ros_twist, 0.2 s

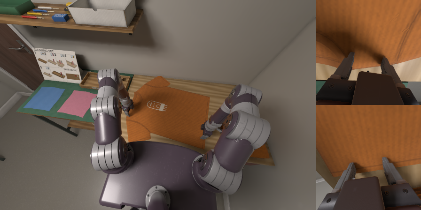R 346 -291 821, -1 1 -100, 98 -17 -1, 70. L 451 313 820, 0 0 -100, -99 17 0, 70. Base. Camera 12 10 1682, 53 8 -85, 15 -99 0

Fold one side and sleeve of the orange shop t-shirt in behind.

right_twist: {linear: {x: 0.001, y: -0.004, z: -0.009}, angular: {x: 0.00, y: 0.00, z: 0.00}}
right_gripper: {position: 0.070}
left_twist: {linear: {x: -0.002, y: 0.000, z: -0.008}, angular: {x: 0.00, y: 0.00, z: 0.00}}
left_gripper: {position: 0.070}
cmd_vel: {linear: {x: 0.000, y: 0.000}, angular: {z: 0.00}}
